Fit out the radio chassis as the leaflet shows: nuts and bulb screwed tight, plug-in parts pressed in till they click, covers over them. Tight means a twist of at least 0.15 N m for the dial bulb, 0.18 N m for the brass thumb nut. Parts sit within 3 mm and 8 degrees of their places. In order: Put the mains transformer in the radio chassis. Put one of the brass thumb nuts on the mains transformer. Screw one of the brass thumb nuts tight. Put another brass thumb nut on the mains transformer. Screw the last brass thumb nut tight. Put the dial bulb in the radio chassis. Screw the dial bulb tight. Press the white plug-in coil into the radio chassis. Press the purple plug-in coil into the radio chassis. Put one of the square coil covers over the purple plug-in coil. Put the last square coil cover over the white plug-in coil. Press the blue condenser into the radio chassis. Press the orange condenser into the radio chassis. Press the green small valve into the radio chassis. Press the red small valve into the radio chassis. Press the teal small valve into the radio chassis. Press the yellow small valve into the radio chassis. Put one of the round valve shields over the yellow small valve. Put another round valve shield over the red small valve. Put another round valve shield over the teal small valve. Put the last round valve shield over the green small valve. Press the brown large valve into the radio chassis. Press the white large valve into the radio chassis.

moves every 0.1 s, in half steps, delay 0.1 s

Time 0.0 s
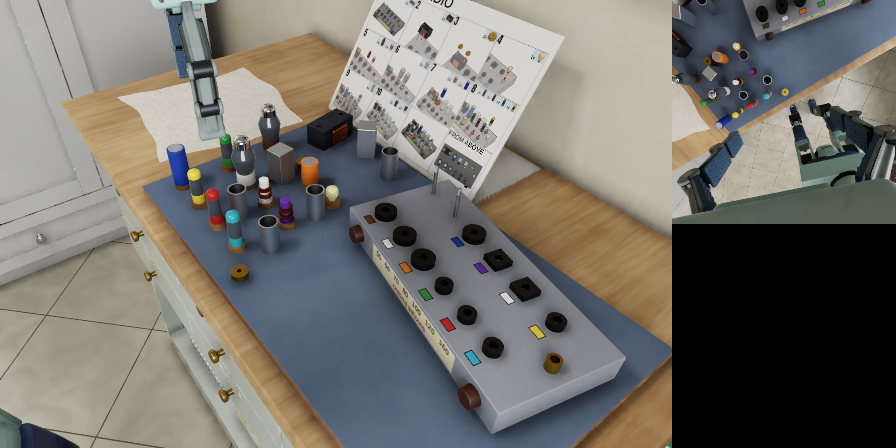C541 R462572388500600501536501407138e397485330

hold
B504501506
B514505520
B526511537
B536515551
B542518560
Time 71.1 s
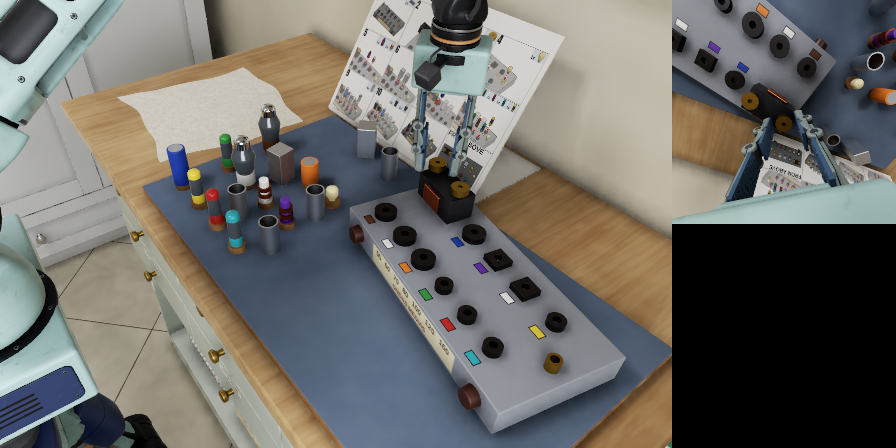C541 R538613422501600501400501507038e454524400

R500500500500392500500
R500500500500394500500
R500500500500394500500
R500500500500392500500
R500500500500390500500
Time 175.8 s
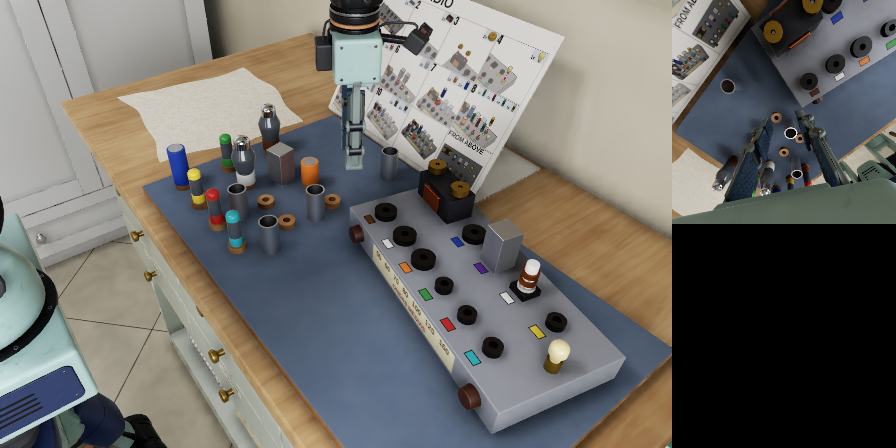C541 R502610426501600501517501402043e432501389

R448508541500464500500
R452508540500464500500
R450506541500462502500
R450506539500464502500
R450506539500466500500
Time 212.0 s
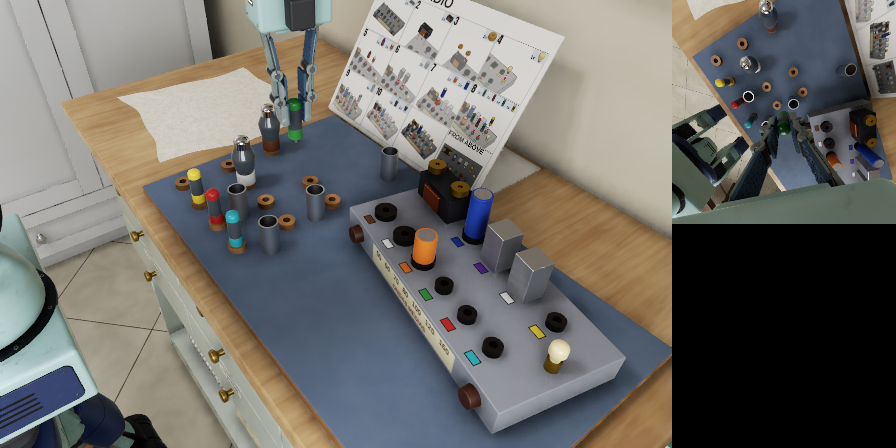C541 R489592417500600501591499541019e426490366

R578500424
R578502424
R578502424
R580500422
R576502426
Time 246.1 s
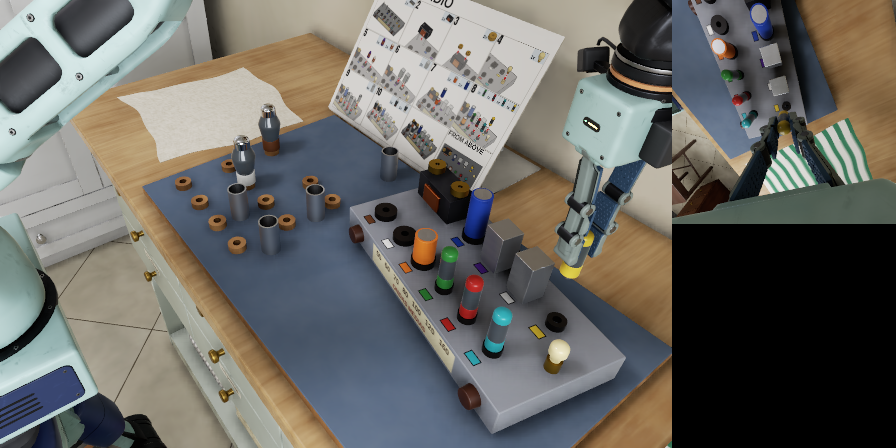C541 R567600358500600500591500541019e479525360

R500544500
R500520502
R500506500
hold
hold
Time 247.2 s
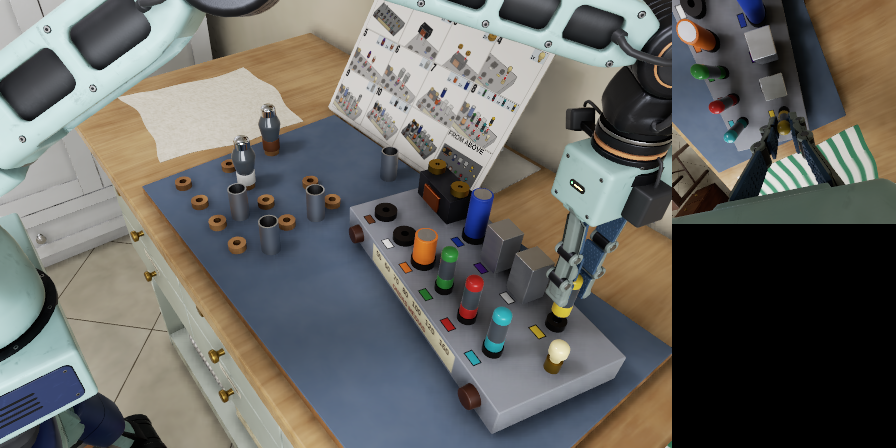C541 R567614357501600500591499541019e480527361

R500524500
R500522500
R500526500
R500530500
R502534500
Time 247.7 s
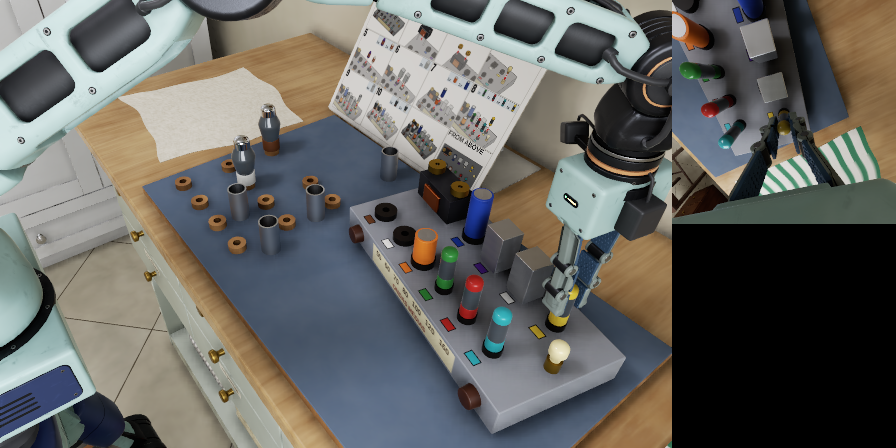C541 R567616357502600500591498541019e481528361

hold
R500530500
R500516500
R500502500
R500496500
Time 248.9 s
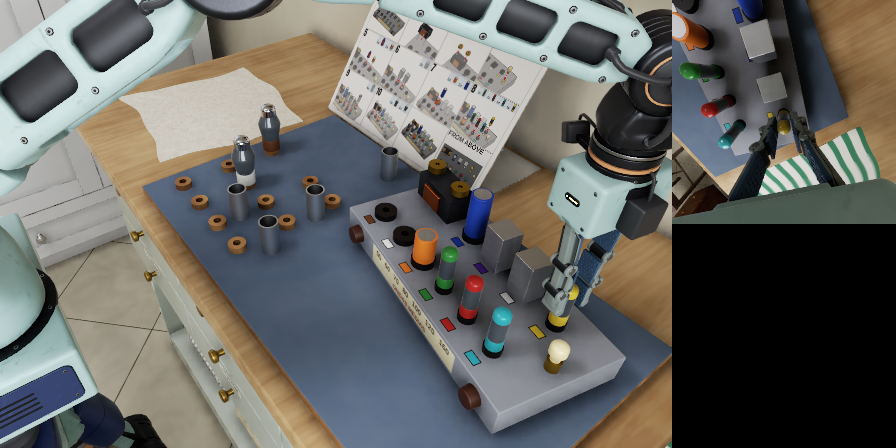C541 R567615357502600500591498541033e481527361

R500504500
hold
hold
hold
R500480500e498498506
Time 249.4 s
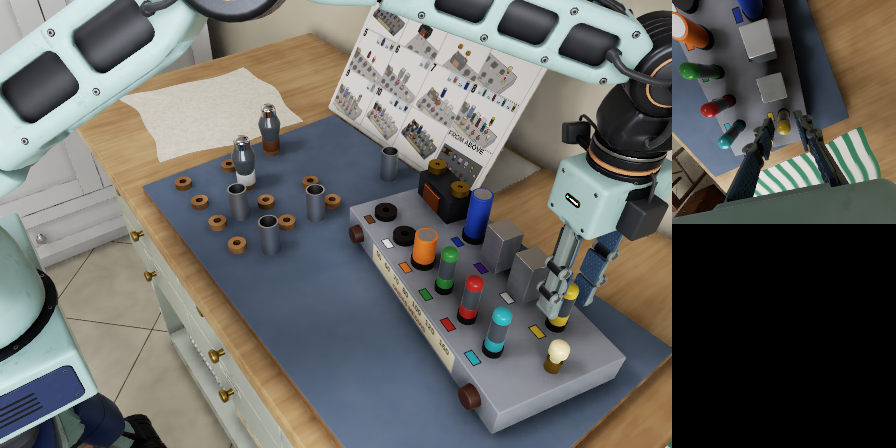C541 R567616357501600500591499541037e481527361

R500458500
R498434506
R493422512500500500513
R487432527
R477454547
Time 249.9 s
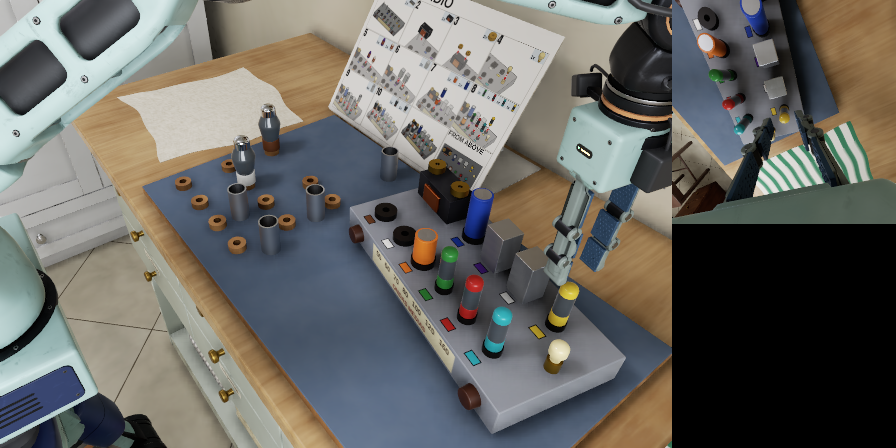C541 R565598361502600500591498541050e477522362

R466478568
R460498582
R455510592
R453514596e465486550
R453516598
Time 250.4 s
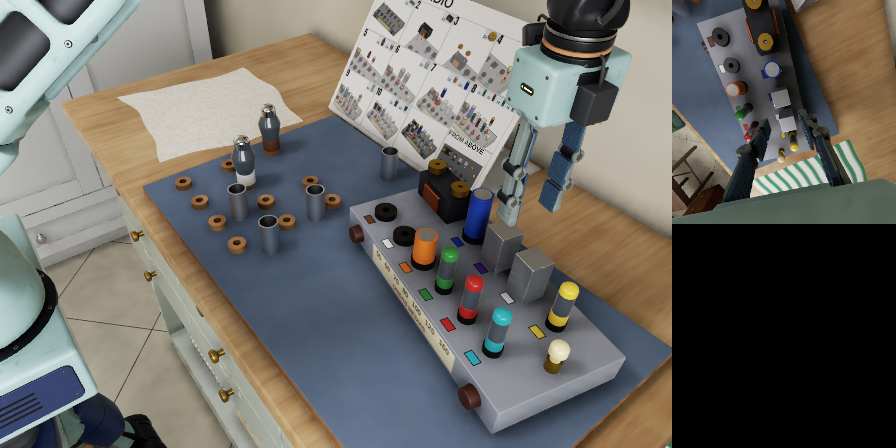C541 R555598383501600500591499541050e467516373

R455514596
R453516596
R453516594
R453516596500500502500
R453514598
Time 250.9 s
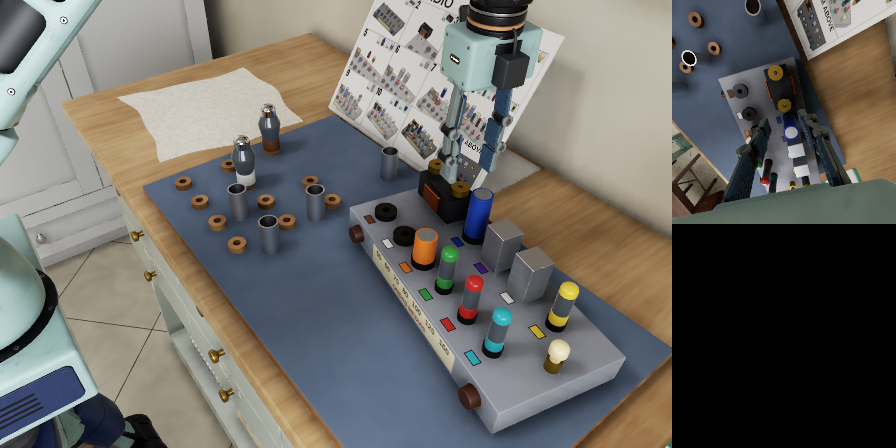C541 R541603412501600500591499541050e459515384

R453516596
R453516596e476512543
R455516596e476516545
R455516596
R457522586
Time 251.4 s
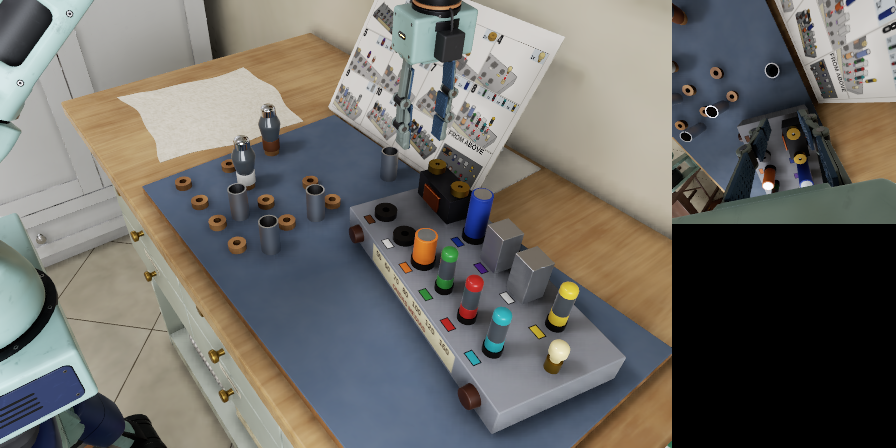C541 R529607436500600500591500541050e453518395

R462528574
R473538555
R482544539
R491540522
R497528510
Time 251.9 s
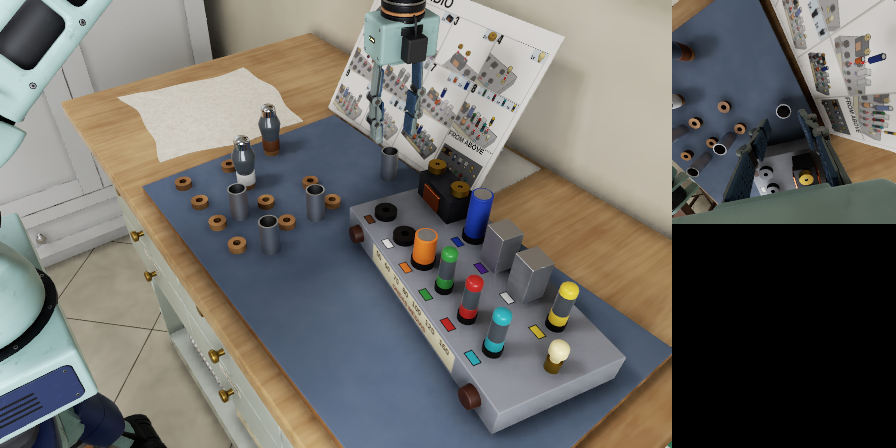C541 R523617450500600500591500541050e452524402

R500514500
R500504498
hold
hold
R500512500
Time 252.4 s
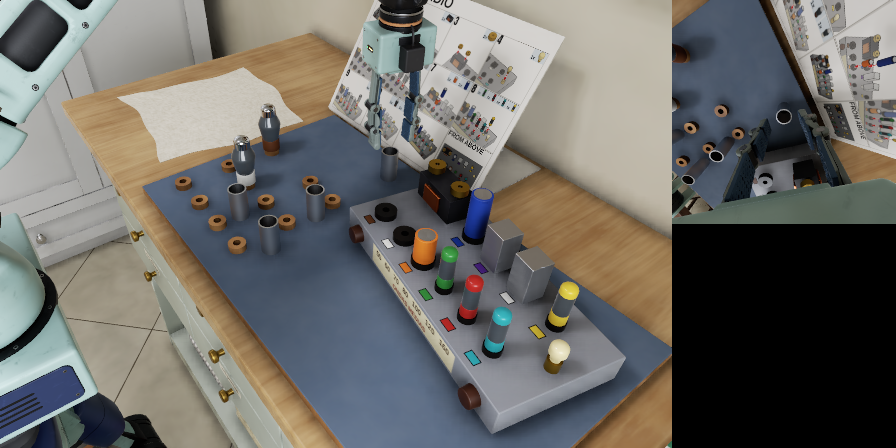C541 R522619450500600501591500541050e452525402

R500526500
R500542500
R500550500
R500544500
R500526500
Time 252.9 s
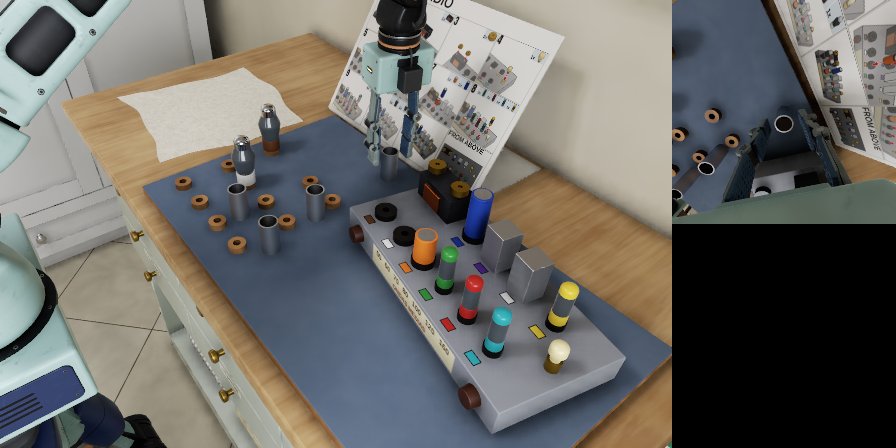C541 R523629450500600500591500541050e454529404

R498510500
R500504500
hold
R500500500500500500460
R500500500500500500460
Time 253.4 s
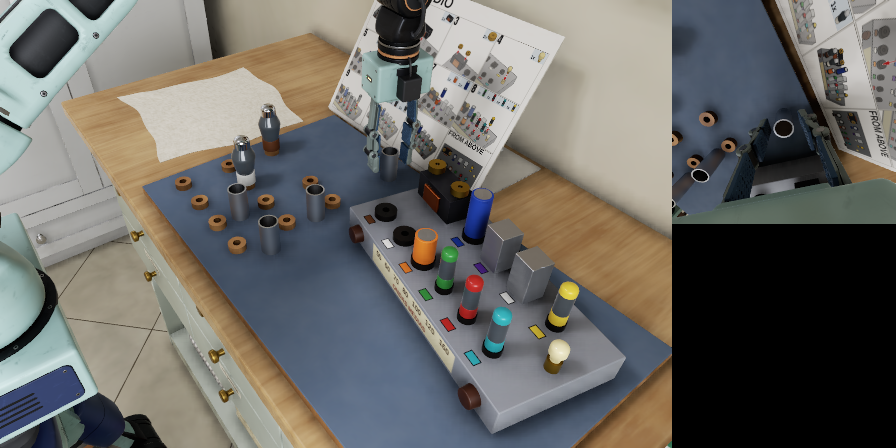C541 R522631450500600501591500541045e454529404

R500500500500500500460
R500500500500500500461
hold
hold
hold
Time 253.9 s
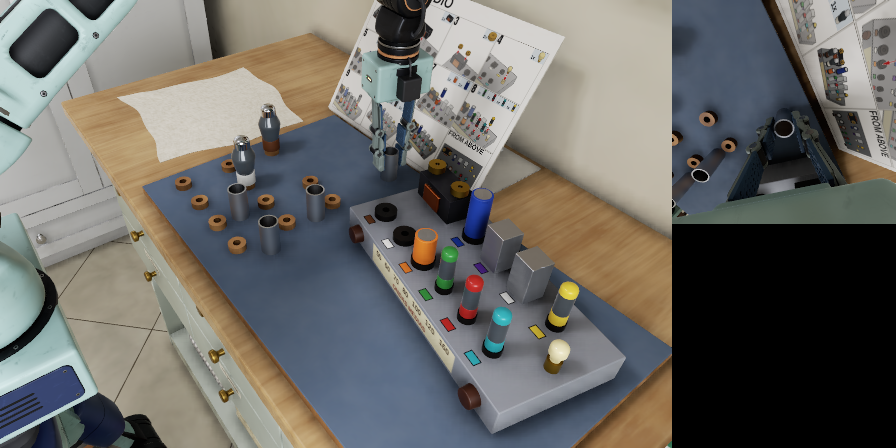C541 R522631450500600501591500541029e454529404

hold
R500480500e490494501
R500458498
R502432494
R507414488
R511414479
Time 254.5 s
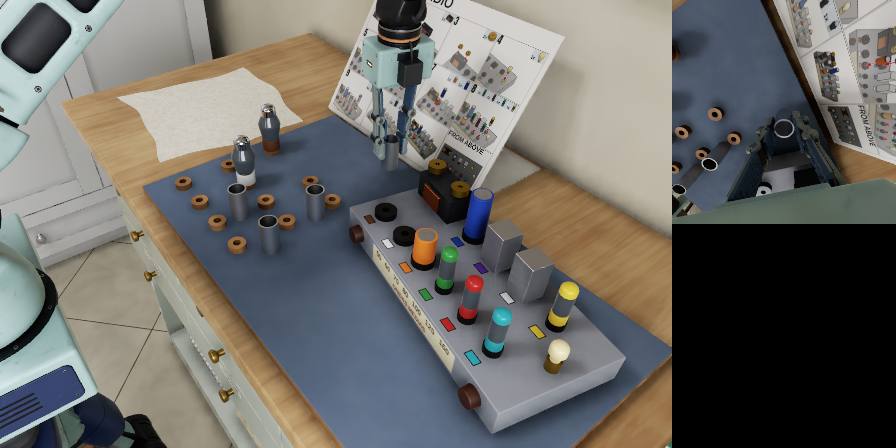C541 R523617449501600501591499541029e452524401

R513420473
R518428465
R520436457
R525448447
R529456441
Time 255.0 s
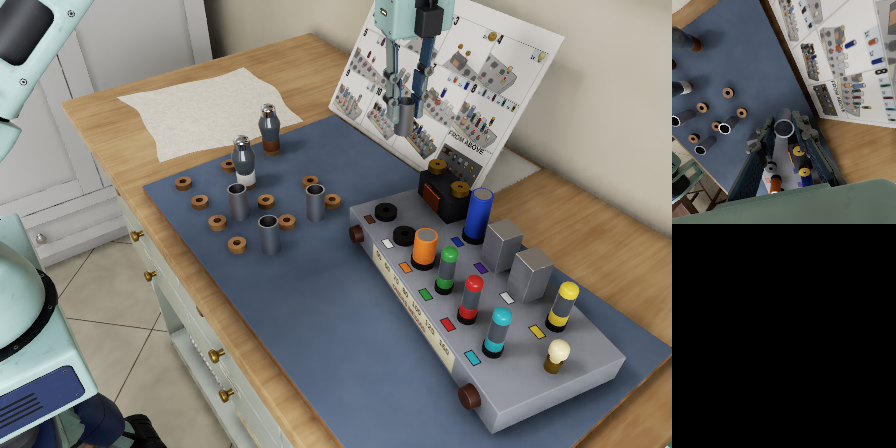C541 R527599439501600501591499541029e452516394

R534466434
R536472426e509486472
R540484418e511490473
R545490410e518492467
R547496402e524496463
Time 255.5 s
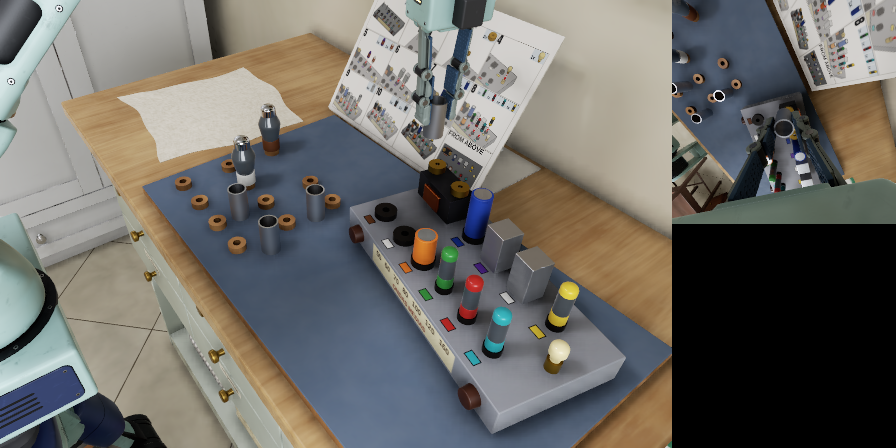C541 R538592417500600501591499541029e457513385

R547498398e526498463
R547500402
R547502402
R549502400
R549500400
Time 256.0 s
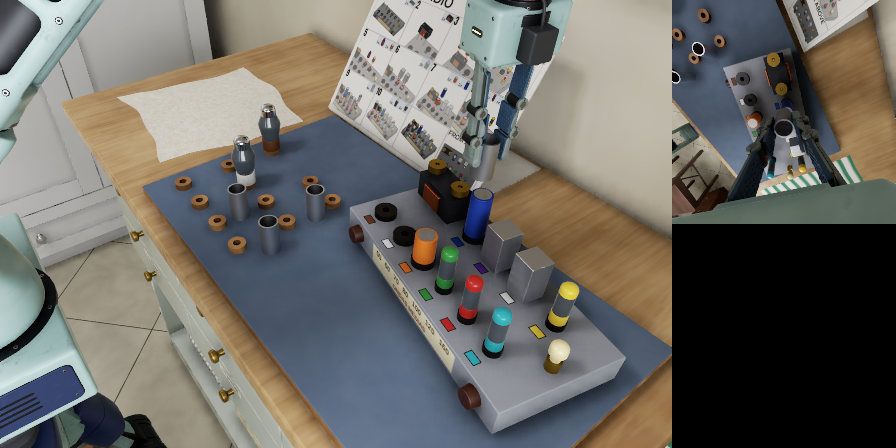C541 R550592392500600501591500541029e465514374

R549500400
R547500402
R549502402498500498500
R545504408
R532516434e529528474
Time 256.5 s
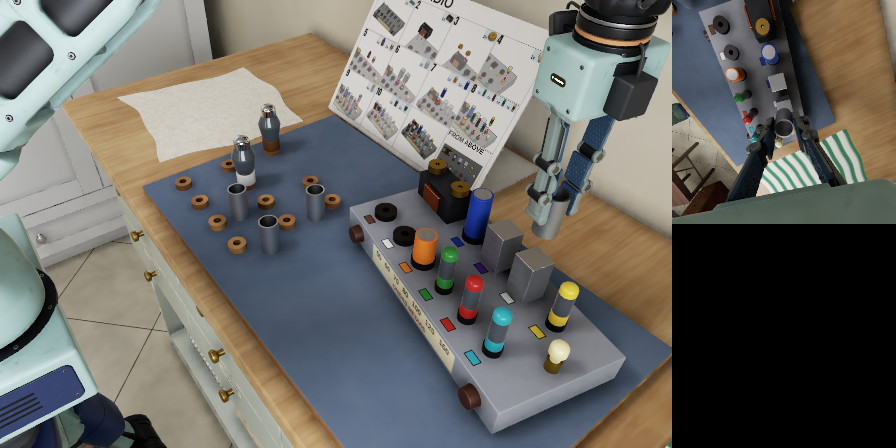C541 R563592365501600500591499541029e476521362

R518524463e517520489
R509518484e508510496
Re502500500
R500500500
hold
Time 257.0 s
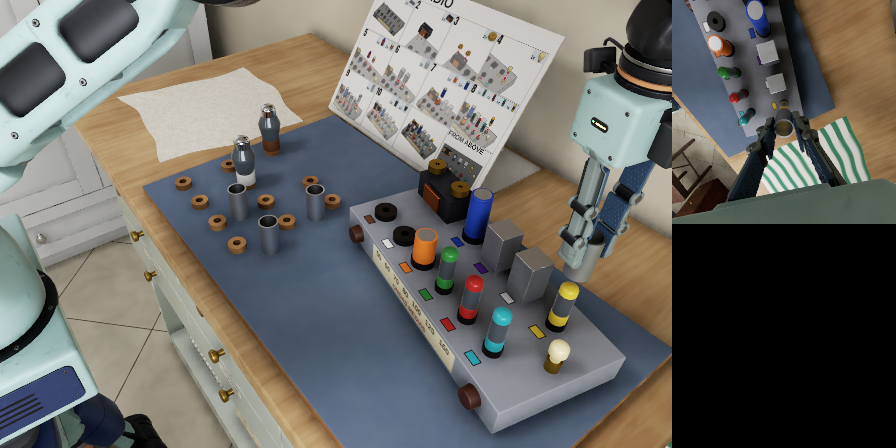C541 R567596357501600500591499541029e479524360

R500502500
R500510500
R500522500
R500538500
R500550498
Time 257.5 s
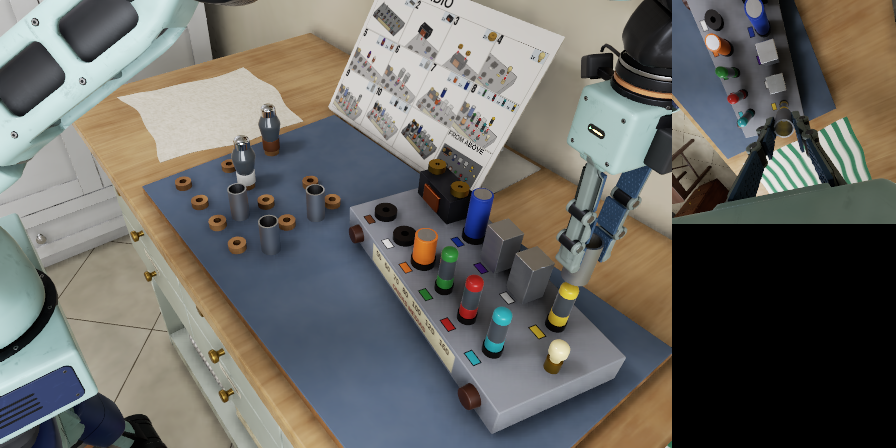C541 R567599357501600500591499541029e479524361

R500556500
R500556500
R500544500
R500532500
R500520500
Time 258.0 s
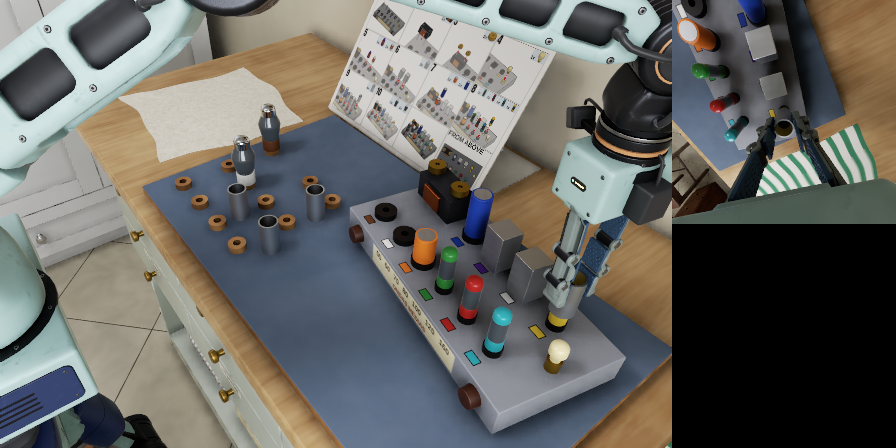C541 R567614357501600500591499541029e480527362

R500510500
hold
R500500500
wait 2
R500504500
R500508500
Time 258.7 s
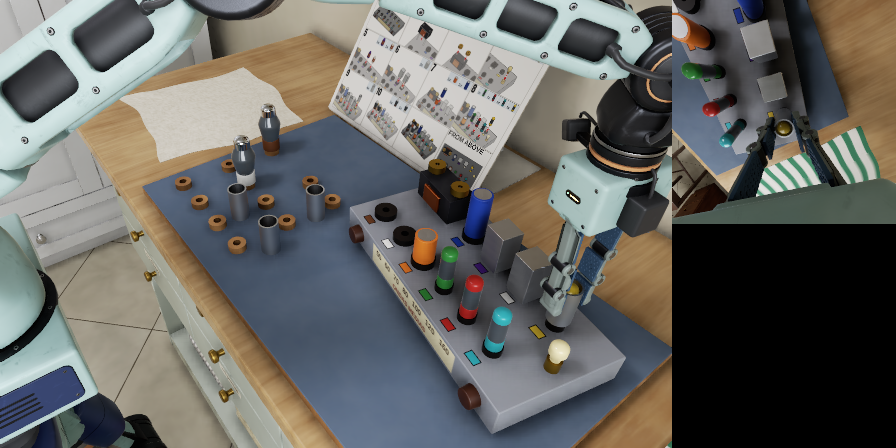C541 R567615357501600500591499541029e481527362

R500510500
R500510500
R500512500
R500514500
hold
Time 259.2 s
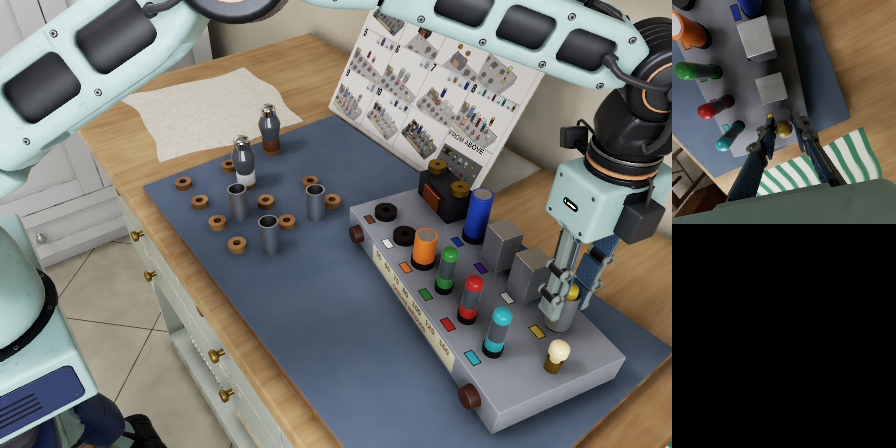C541 R567618357501600500591499541029e481528362

hold
R500502500500500500517
hold
hold
hold
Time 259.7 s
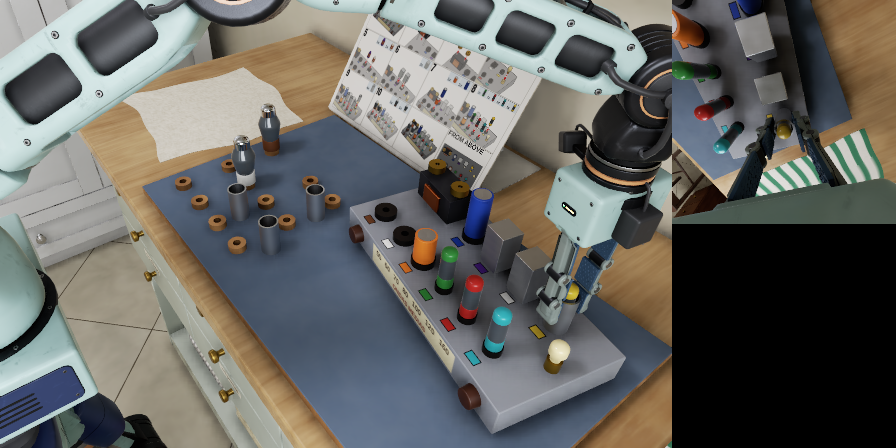C541 R567619357501600500591499541040e481529362

hold
hold
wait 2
R500480500
R500458500
R494434504e486480503
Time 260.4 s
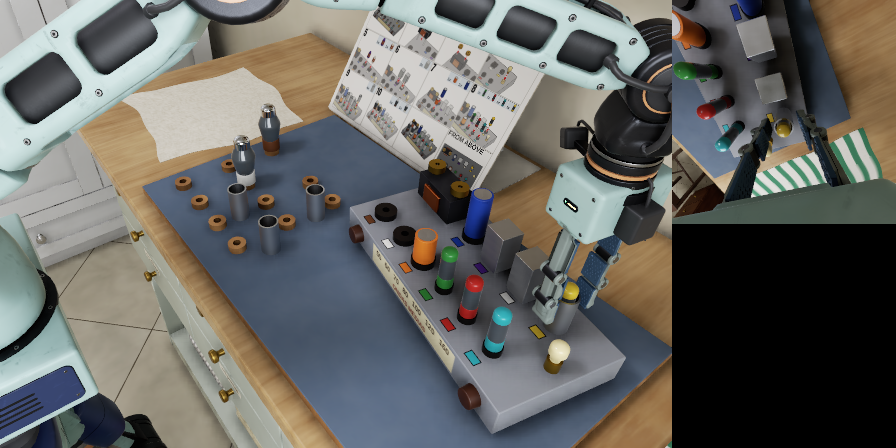C541 R567614357501600500591499541046e480527361

R487424511500500500504e480472509
R473436527
R456456538
R437484551
R427502562
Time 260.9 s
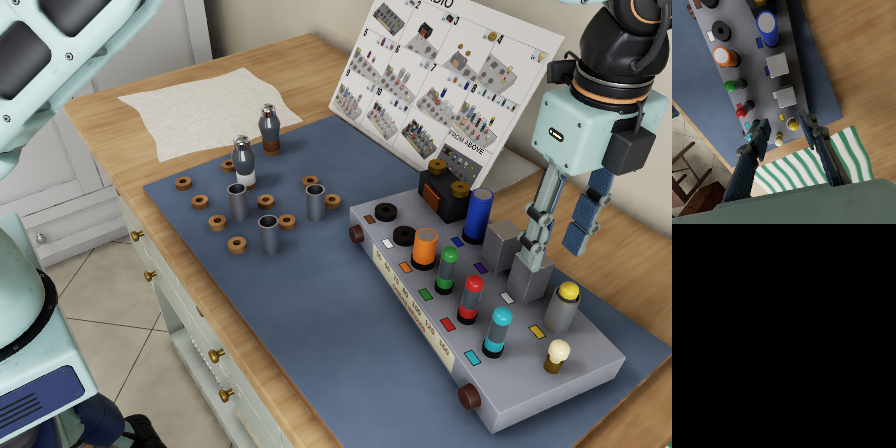C541 R557601365502600500591499541050e470515366

R420510568
R418514570
R416514570
R418514570e443470525
R418514570e445476523
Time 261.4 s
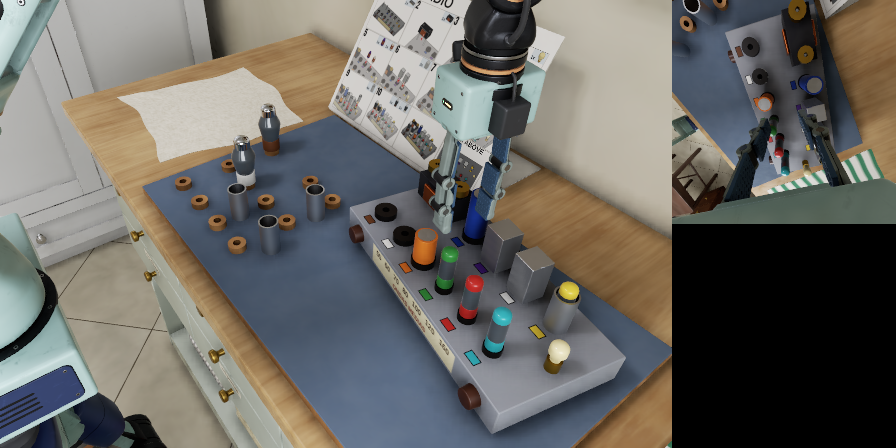C541 R533605386502600500591498541050e453504374

R418514570502500502500e447478517
R418514568
R416514570
R418514570
R420514570
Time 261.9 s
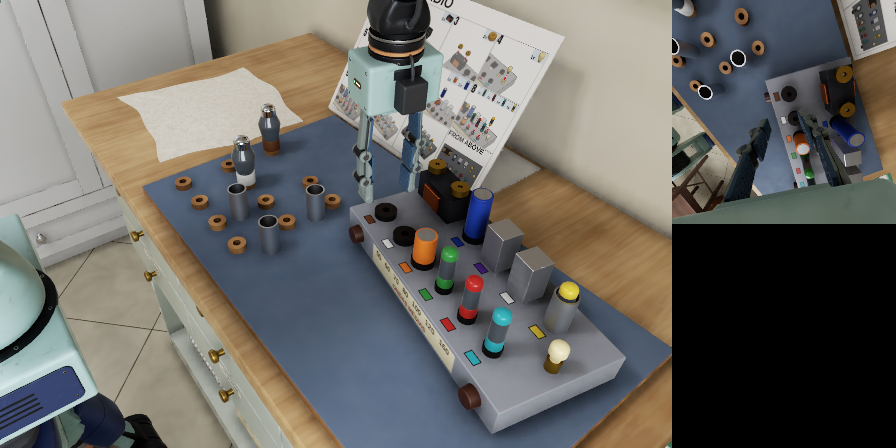C541 R510609406501600501591499541050e439498377

R418514572
R420516566
R431524556
R448532545e481504523
R466536528
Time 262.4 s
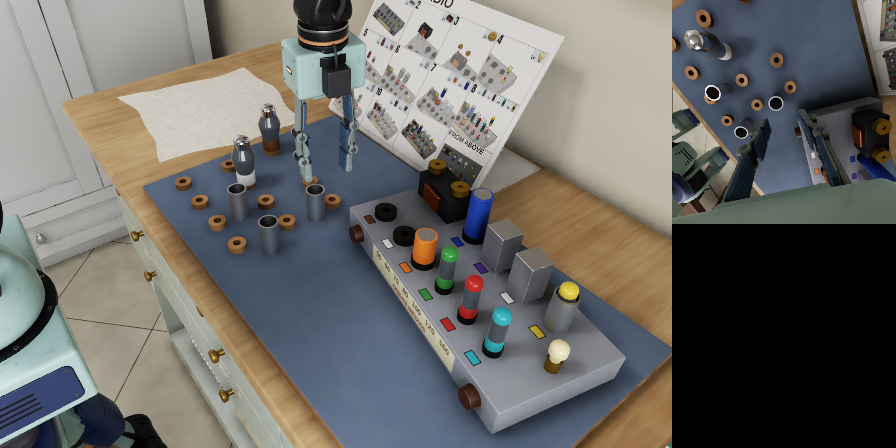C541 R492615421501600501591499541050e430497381

R485532513
R496520504
hold
hold
hold
hold
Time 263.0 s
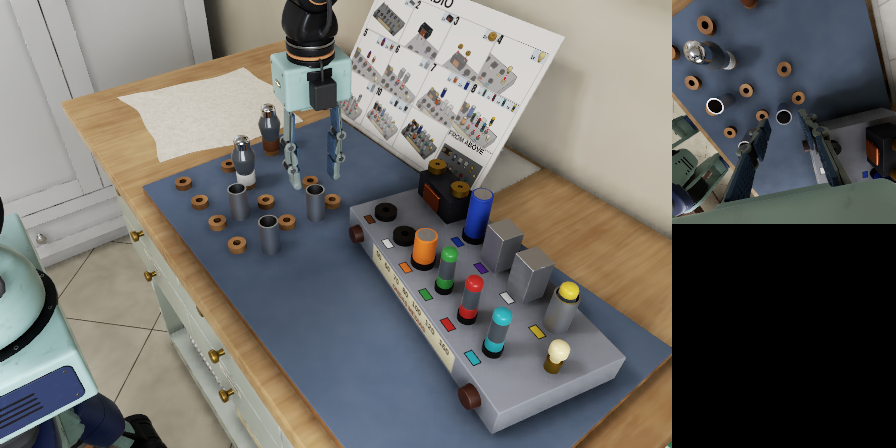C541 R491619422501600501591499541050e430498384

R500510500
R500524500
R500542500
R500552500
R498544500
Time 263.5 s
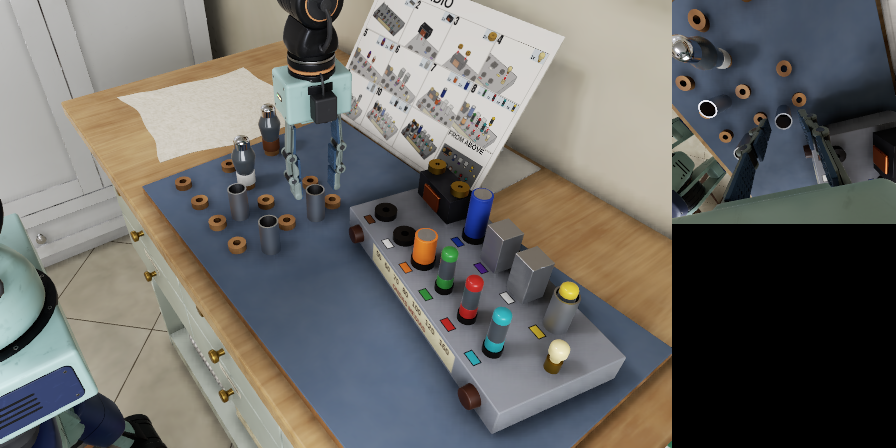C541 R491628422500600501591500541050e433501387

R500526498
hold
hold
hold
R500500500500500500460
R500502500500500500460
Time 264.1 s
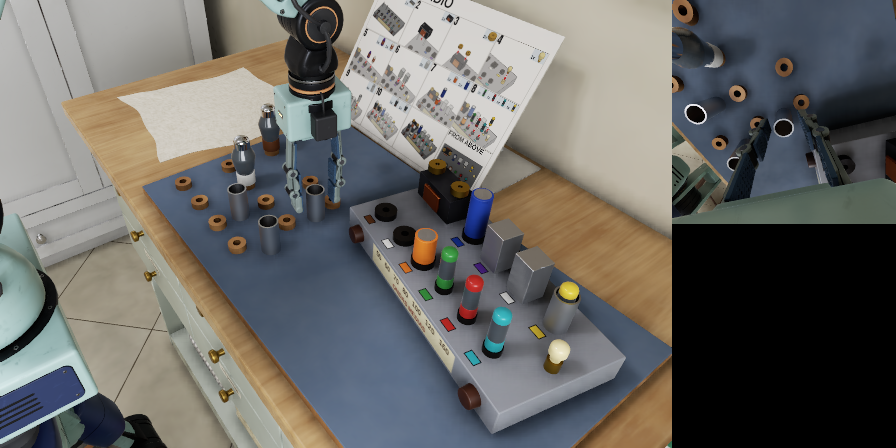C541 R491630422501600501591499541050e435502388

R500500500500500500460
R500500500500500500460
R500500500500500500468
hold
hold
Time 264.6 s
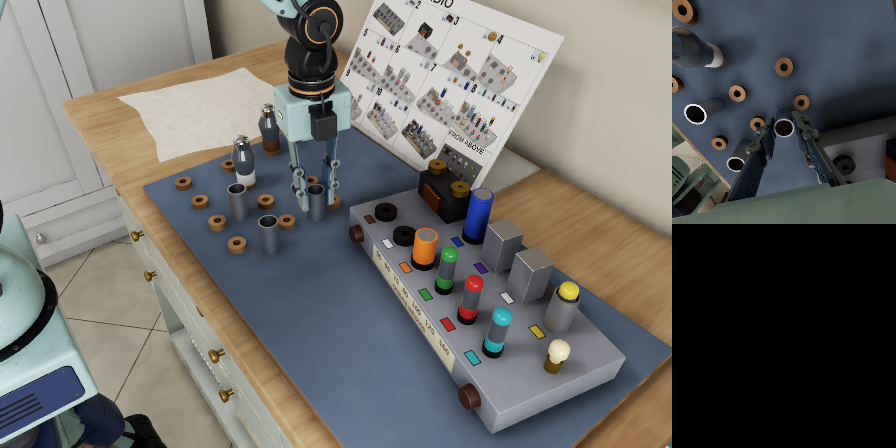C541 R491631422501600501591499541029e435502388

hold
R500482500
R500462500
R506438492
R515424483
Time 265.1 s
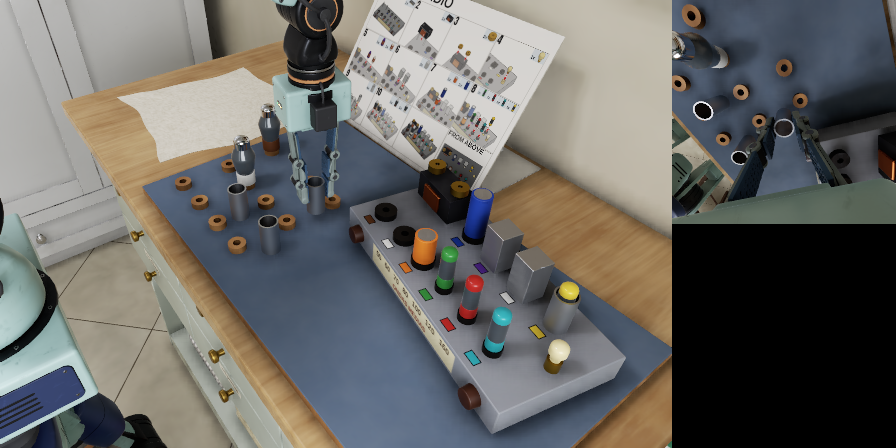C541 R492621421501600501591499541029e432499384

R524424471
R530432462e492482470
R541446450e499488474
R547456440e509492474
R558464429e517496477
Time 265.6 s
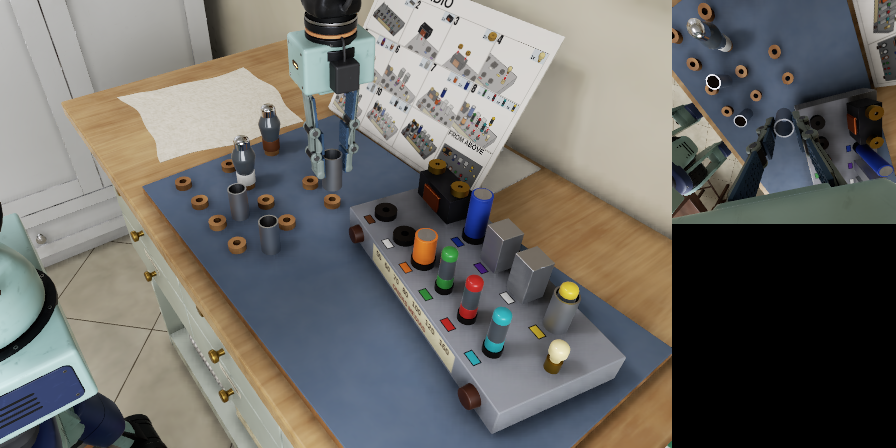C541 R501606410501600501591499541029e431494375

R560472423
R562476421
R564474419
R564474419
R562474421
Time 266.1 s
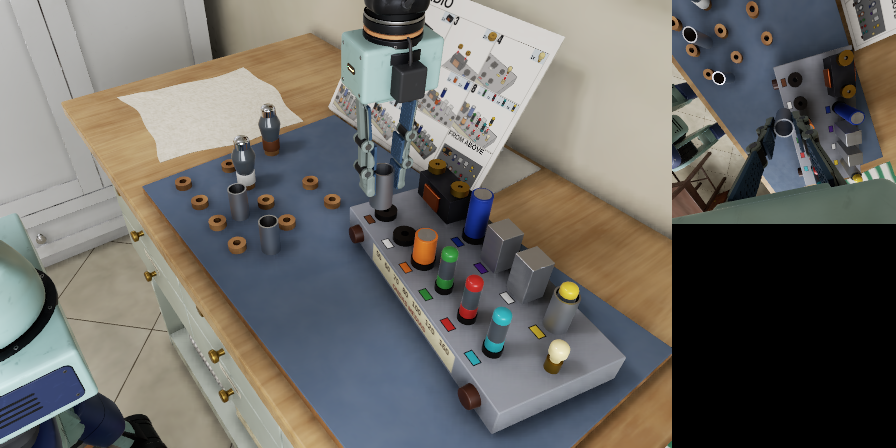C541 R520598386500600501591499541029e439495370

R564474421
R564474421
R562476423e540518492
R560480427
R549494441
